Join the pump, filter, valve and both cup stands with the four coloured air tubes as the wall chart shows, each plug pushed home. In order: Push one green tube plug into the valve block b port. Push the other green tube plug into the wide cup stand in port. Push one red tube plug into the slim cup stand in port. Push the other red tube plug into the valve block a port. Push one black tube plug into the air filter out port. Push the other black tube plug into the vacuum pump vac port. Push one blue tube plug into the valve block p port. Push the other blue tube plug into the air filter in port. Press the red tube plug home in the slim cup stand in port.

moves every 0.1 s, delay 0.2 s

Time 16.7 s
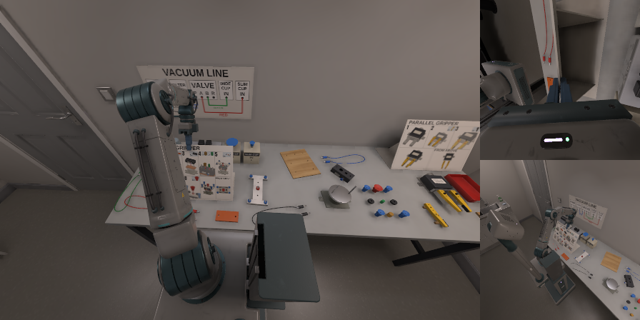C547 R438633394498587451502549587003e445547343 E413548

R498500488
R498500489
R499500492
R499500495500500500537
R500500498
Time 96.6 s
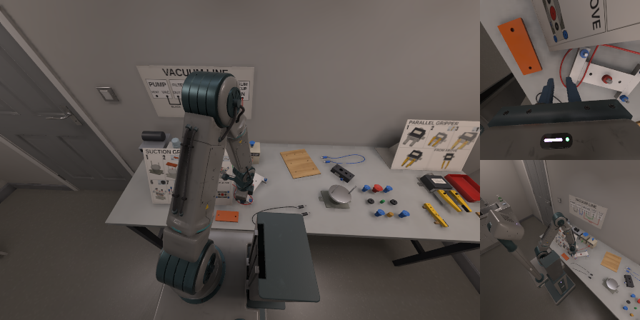C547 R504679354500600500524499597024e486537334 E413548

R496511503500515500500
R496512503500517500500
R496513502499515500500
R497513502500511500500
R498513501
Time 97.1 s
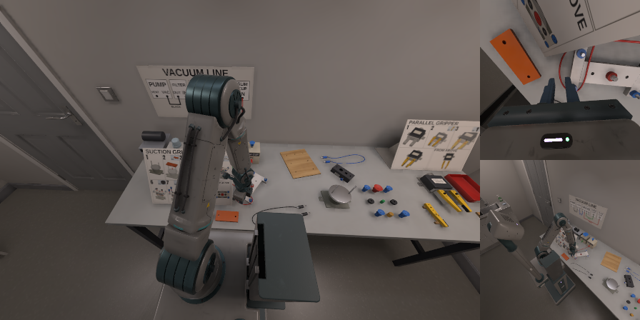C547 R503684355500600500543500590020e487540338 E413548

R500511500500502501500
R500507500
hold
hold
hold
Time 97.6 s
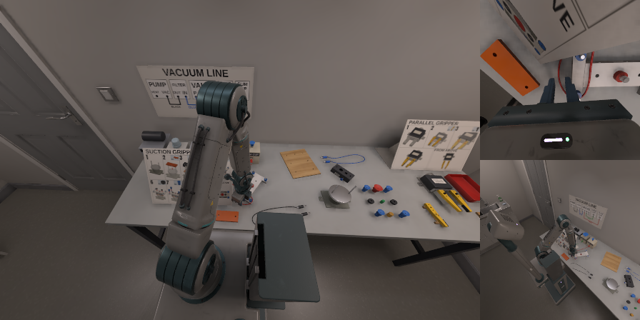C547 R502690356500600500552500585020e490545342 E413548

R500501499
R500503498500499499500
R500505498
R500505499
R500505500
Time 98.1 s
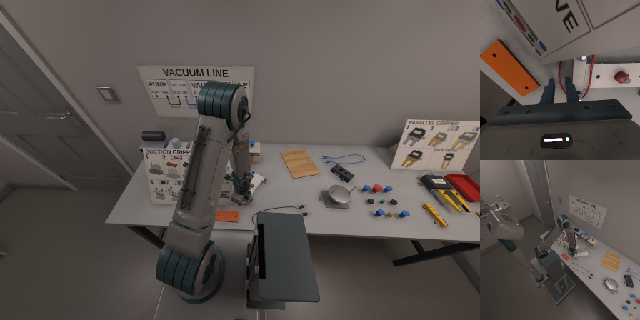C547 R502690355500600500551500586020e490546342 E413548

R500505500
R500505500
R500505500
R500506500
R500506500
